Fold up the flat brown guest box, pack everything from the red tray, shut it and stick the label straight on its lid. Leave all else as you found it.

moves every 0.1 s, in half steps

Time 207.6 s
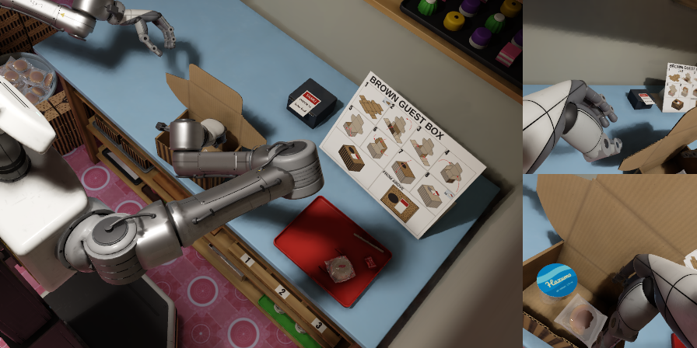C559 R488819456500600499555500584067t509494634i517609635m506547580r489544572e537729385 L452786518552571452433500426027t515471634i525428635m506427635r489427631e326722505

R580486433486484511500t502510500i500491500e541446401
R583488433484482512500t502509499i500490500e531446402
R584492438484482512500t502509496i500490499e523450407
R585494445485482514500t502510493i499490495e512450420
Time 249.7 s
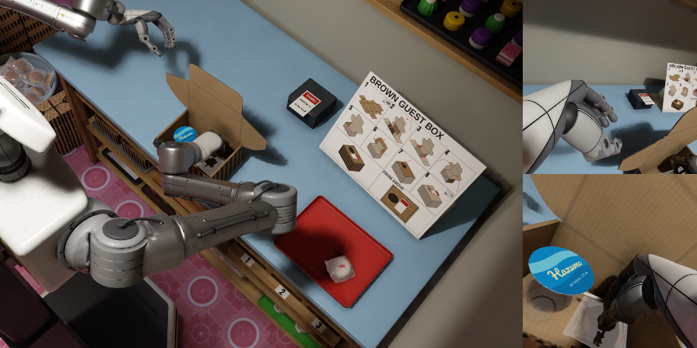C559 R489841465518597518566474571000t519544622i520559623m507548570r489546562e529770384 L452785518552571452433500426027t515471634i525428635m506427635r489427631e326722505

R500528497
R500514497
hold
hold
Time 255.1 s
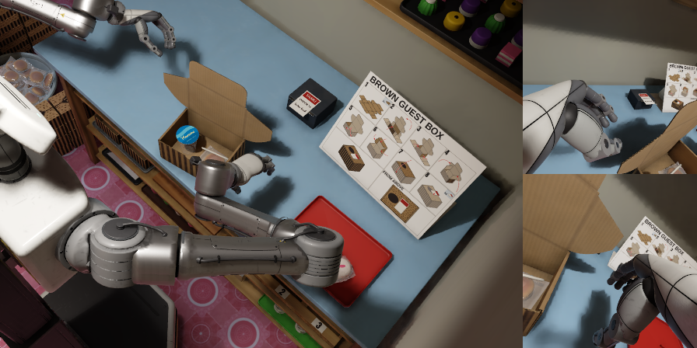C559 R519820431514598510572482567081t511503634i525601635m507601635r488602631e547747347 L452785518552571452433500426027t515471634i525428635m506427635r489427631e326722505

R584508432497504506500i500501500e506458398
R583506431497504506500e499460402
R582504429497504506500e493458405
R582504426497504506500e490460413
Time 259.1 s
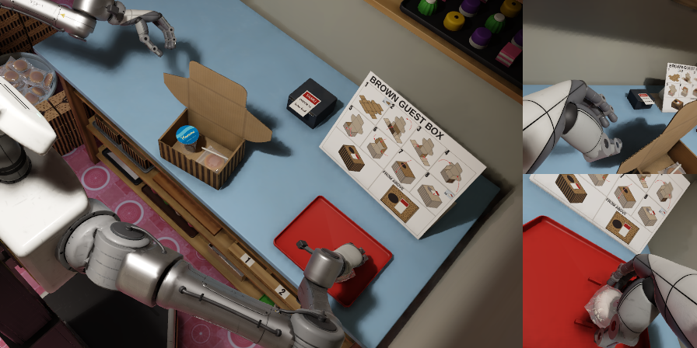C559 R582845380503600502581497558073t512507633i525596635m507596635r488597631e540738300 L452785518552571452433500426027t515471634i525428635m506427635r489427631e326722506

Rt501506500i500495500m500495500r500494500
Rt501506501i500495500m500495500r500494500
Rt501505501i500495500m500495500r500495500
Rt501504500i500495500m500495500r500495500
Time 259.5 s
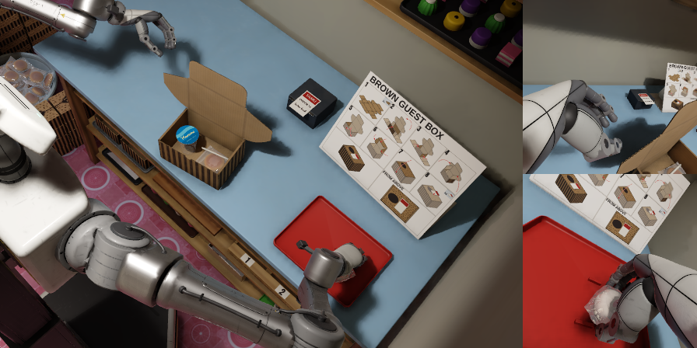C559 R582845380503600502581497558061t512513634i525590635m506591635r488589631e540738300 L452785518552571452433500426027t515471634i525428635m506427635r489427631e326722506

Ri500495500m500499500r500495500
Rt500498500i500495500m500501500r500495500
Rt500503500i500499500m500499500r500498500
Rt500508500i500497500m500497500r500499500
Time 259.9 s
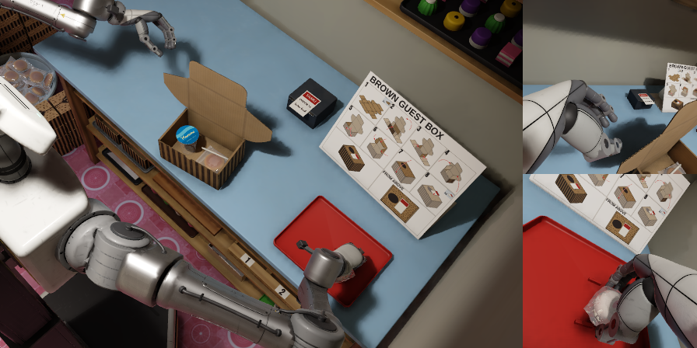C559 R582845380503600502581497558060t512513634i525588635m506590635r488585631e540738300 L452785518552571452433500426027t515471634i525428635m506427635r489427631e326722506

Rt501514499i500496500m500496500
R497498500t501512499
R497496500t501512498i499493499m500495499r500498500
R499490499t501511499i499492499m500494499e504490507
R499480499t500511499
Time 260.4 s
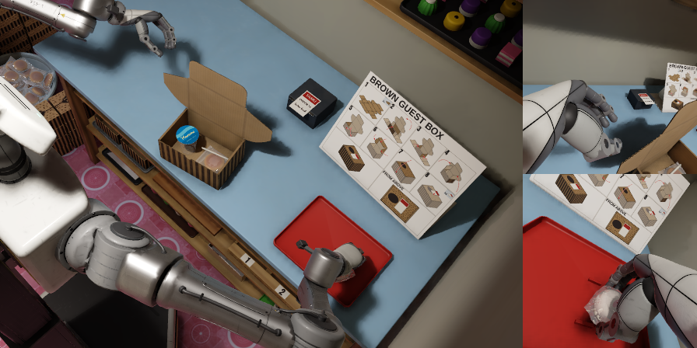C559 R582845380503600502581497558057t513515634i525588635m507590635r488583631e540737301 L453785518552571452433500426027t515471634i525428635m506427635r489427631e326722506

R499470499t501512499
R497462500t501512499
R497452500t501512499
R499448499t501512499
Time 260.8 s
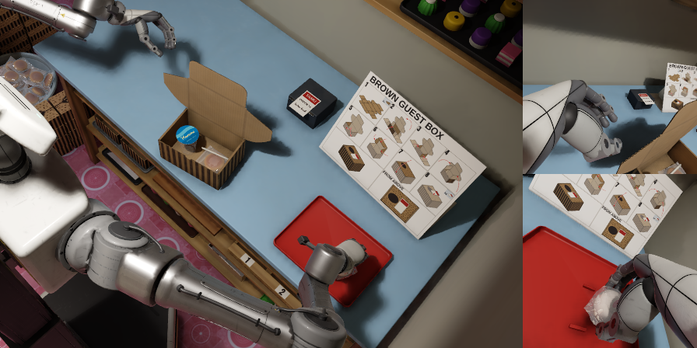C559 R582837380503600502581497558057t513515634i525587635m507589635r488583631e539731299 L452785518552571453433500426027t515471634i525428635m506427635r489427631e326722505

R499464499t501512499
Rt501512499
R497498500t501512499
Rt501512499
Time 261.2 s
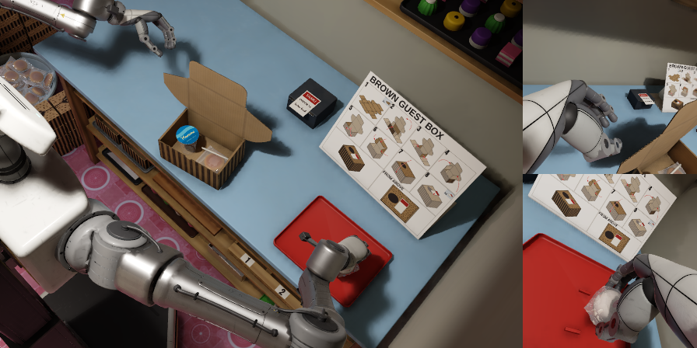C559 R582833380503600502581497558057t513515634i525587635m507589635r488583631e538728298 L452785518552571452433500426027t515471634i525428635m506427635r489427631e326722506

R493496504t501512499
R465490527501496499500t501512499
R433482552501492499500t501512499
R416480565501488499500t501512499e512506527
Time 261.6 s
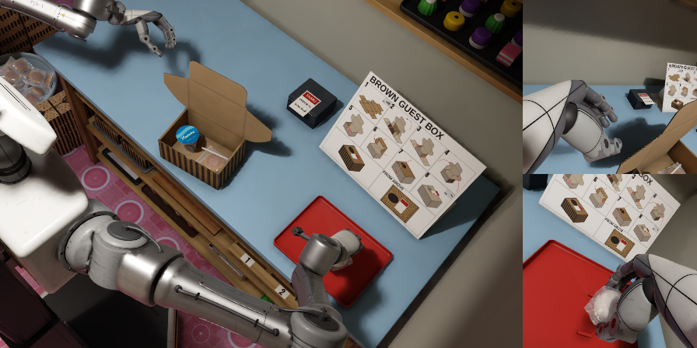C559 R575831386503600503579496561057t513515634i525587635m507589635r488583631e539728299 L453785517552571453433500426027t515471634i525428635m506427635r489427631e326722506

R414478569503488497500t501512499e514506533
R416478568503488497500t501512499e516508537
R414480567501488499500t500512499
R417480567501488499500t500512499
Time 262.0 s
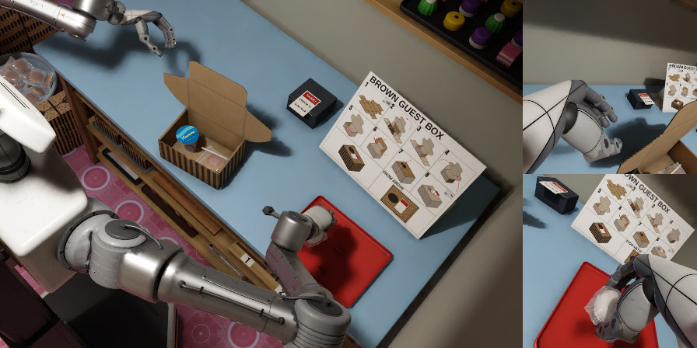C559 R557827401505600505574493567057t513515634i525587635m507589635r488583631e542730306 L452785518552571452433500426027t515471634i525428635m506427635r489427631e326722506

R417482567501488499500t500512499
R419482568501488499500t500512499e518516563
R419480568501488499500t500512499
R417480569503488500500t500512499
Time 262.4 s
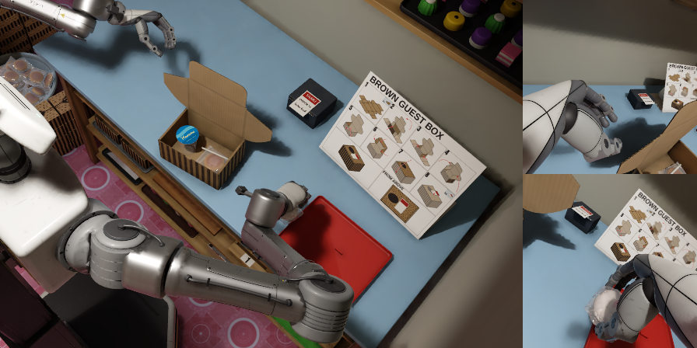C559 R540823415506600506567492573057t513515634i525587635m507589635r488583631e546734318 L452786518552571452433500426027t515471634i525428635m506427635r489427631e326722506

R418480571503488500500t500512499
R420482570501488499500t500512499e510518589
R420482570501488499500t500512499e505516596
R420482570501488499500t500512499e501516595
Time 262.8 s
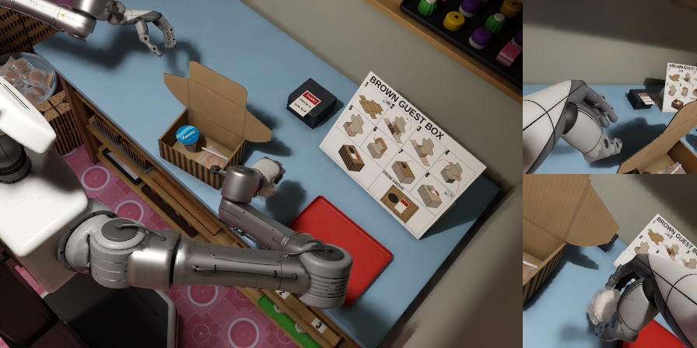C559 R523820431506600508561490579057t513515634i525587635m507589635r488583631e548739336 L452785518552571452433500426027t515471634i525428635m506427635r489427631e326722505

R420482570501488499500t500512499e495518597
R419484568501488499500t500512499e488520601
R420486570503488497500t500512499e484518600
R420494570503488497500t500512499e478520600
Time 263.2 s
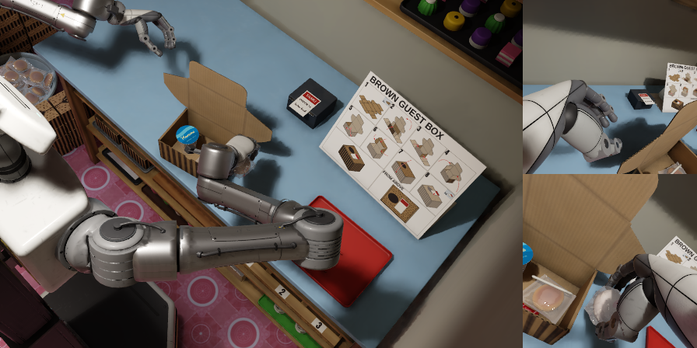C559 R506817446506599509554489584057t513515634i525587635m507589635r488583631e546742357 L452785518552571452433500426027t515471634i525428635m506427635r489427631e326722505

R420502570504490499500t500512499e471526598
R424516565504490499500t500512498e466532592
R434530559503490500500t500512498
R462554536503494500500t500512499
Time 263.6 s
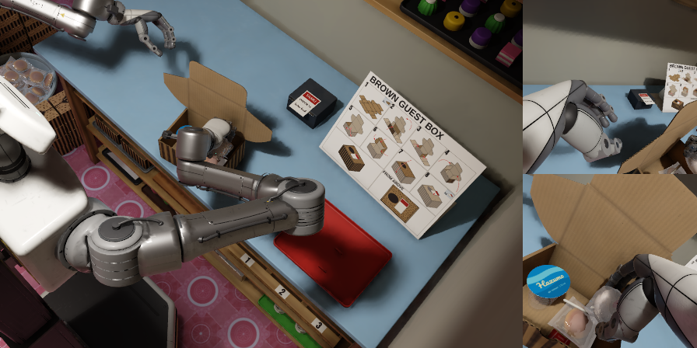C559 R490820461507599511547487587057t513515634i525587635m507589635r488583631e539749376 L452786518552571452433500426027t515471634i525428635m506427635r489427631e326722505

R487572512t500512499
R500572497t500512499e487548501
R502560496t500512499e490538498
R503544497t500512499e492530497
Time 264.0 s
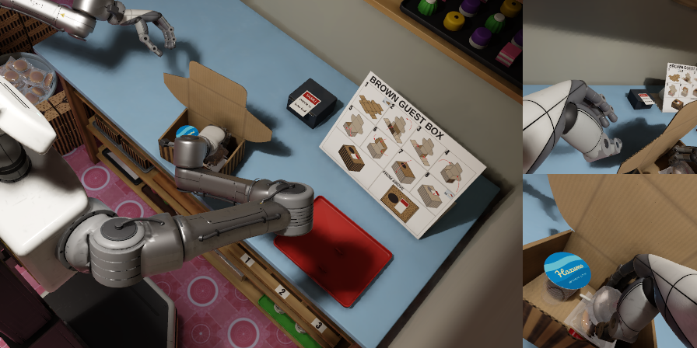C559 R488834463507599512546486587057t513515634i525587635m507589635r488583631e536759378 L452785518552571452433500426027t515471634i525428635m506427635r489427631e326722505

R500530497t500512499
R500514497t500512499
Rt500512499
Rt500512499
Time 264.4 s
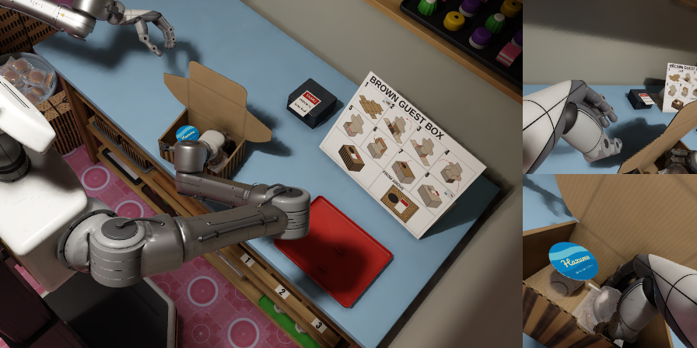C559 R488839464507599512546486587057t513515634i525587635m507589635r488583631e535762378 L452785518552571452433500426027t515471634i525428635m506427635r489427631e326722505

Rt500512499
Rt500512499
Rt500512499
R503500497t500512499
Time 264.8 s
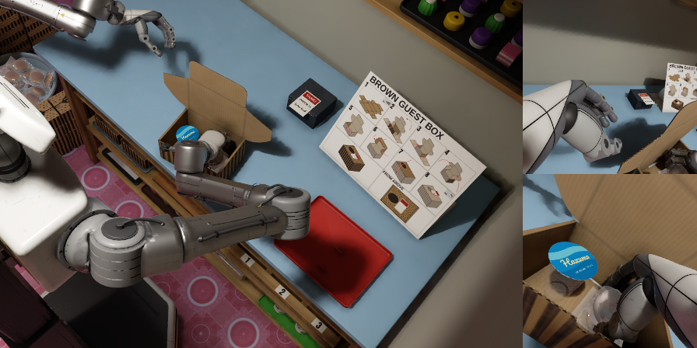C559 R488839463506599512546486587057t513515634i525587635m507589635r488583631e535762378 L452785518552571452433500426027t515471634i525428635m506427635r489427631e326722505

R504500496t500512499
Rt500512499
Rt500512499
Rt500512499
Rt500512499
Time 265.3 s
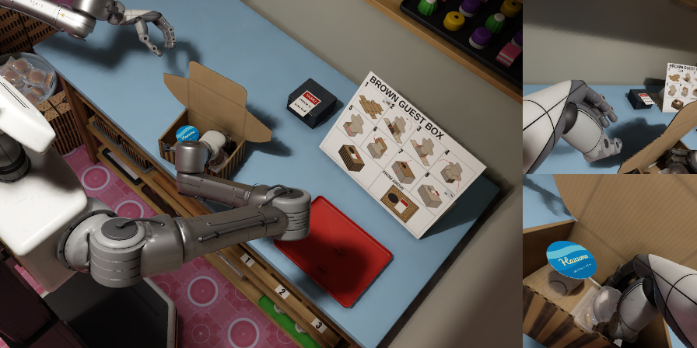C559 R489839463507599512546486587057t513515634i525587635m507589635r488583631e535762377 L452785518552571452433500426027t515471634i525428635m506427635r489427631e326722506

Rt500506500i500497500m500498500
Rt500501500i500500501m500499500
Rt500499500i500501500m500501500r500501500
Rm500501500
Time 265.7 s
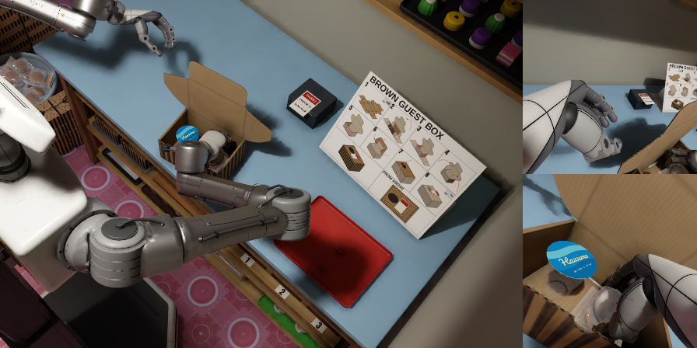C559 R489839463507599512546486587060t512513634i525588636m507590635r488583631e535762377 L452785518552571452433500426027t515471634i525428635m506427635r489427631e326722506

Rt500499500i500501499m500501500r500502500
Rt500499500i500502500m500502500r500502500
Rt499495500i500505500m500505500r500506500
Rt499493499i500505500m500505500r500510500
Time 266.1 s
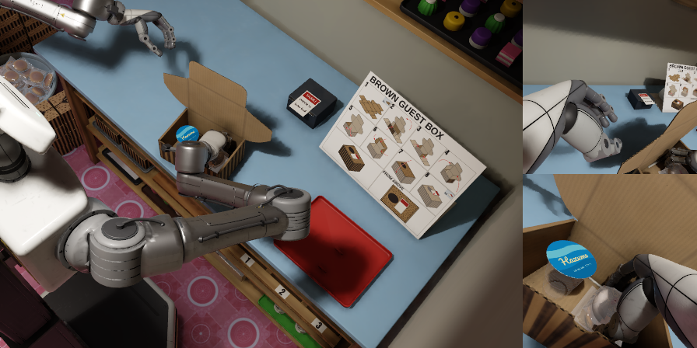C559 R489839463507599512546486587067t512510634i525592635m507594635r488588631e535762377 L452785518552571452433500426027t515471634i525428635m506427635r489427631e326722506

Rt499495500i500504500m500503500r500509500
Rt500498500m500500499
R500490497m500499500
R500476497t500501500
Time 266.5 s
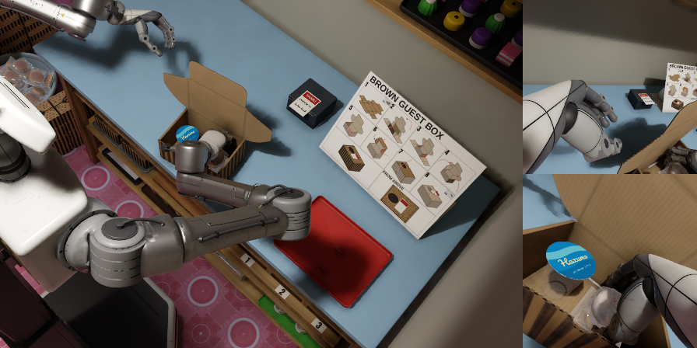C559 R489838463506599512546486587072t511506634i525595635m507595635r488595631e535762377 L452785518552571452433500426027t515471634i525428635m506427635r489427631e326722505

R499462496
R499448496e510464505
R499436496e513452505
R499424496e513448502
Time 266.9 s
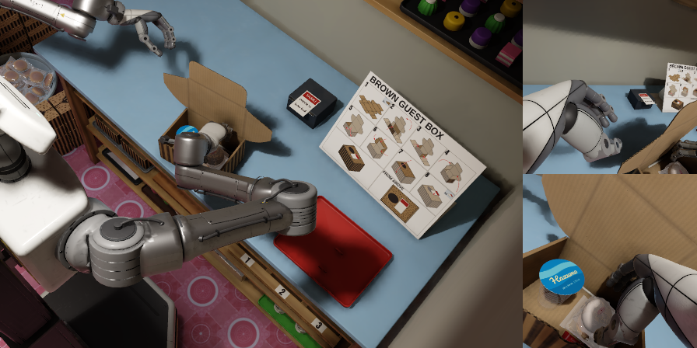C559 R489826463506599513546486587071t511507634i525595635m507595635r488595631e537755377 L452785518552571452433500426027t515471634i525428635m506427635r489427631e326722505

R499436496e510454502
R499466496e504478502
Re501494501
hold
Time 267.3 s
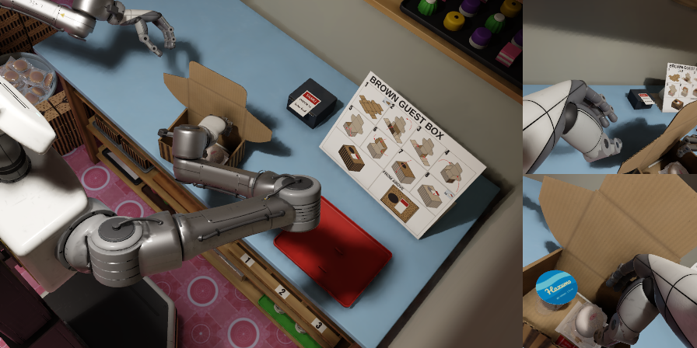C559 R488820462506599513546486587071t511507634i525595635m507595635r488595631e539750377 L452785518552571452433500426027t515471634i525428635m506427635r489427631e326722505

hold
R523474478505500511500t500503500i500496500m500496500r500496500 L502508496500498497500
R548448461510500526500t501506500i500493500m500493500r500493500 L504520496499494496500
R562436455515500533500t502509500i500490500m500490500r500490500 L506526495499492496500
